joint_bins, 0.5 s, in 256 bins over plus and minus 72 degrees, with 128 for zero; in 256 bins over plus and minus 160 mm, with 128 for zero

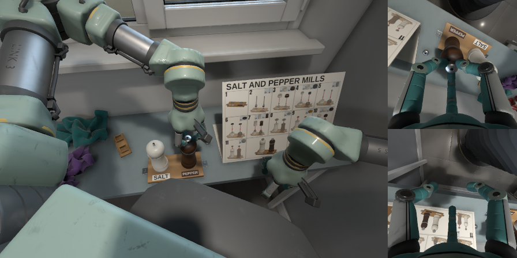R joints 80 35 -95 128 -137 105 142, 365 -123 88, 0 0 -100, -15 99 0, 63, tips 0 -40 147, 34 20 147, -34 20 146. L joints 109 38 -115 131 -112 84 -120, 371 158 169, 1 1 -100, -99 11 -1, 18, tips 0 15 145, 15 -9 145, -14 -11 145. Torso joints 364. Base. Head 21 52. Camera 96 28 611, 57 22 -79, 37 -93 0

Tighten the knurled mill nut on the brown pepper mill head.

128 128 128 128 128 128 128 113 128 128 128 128 128 128 128 128 128 129 128 127 128 129 126 116 5 128 128 128 128 128 128 128 128 128 128 128 128 128 128 128
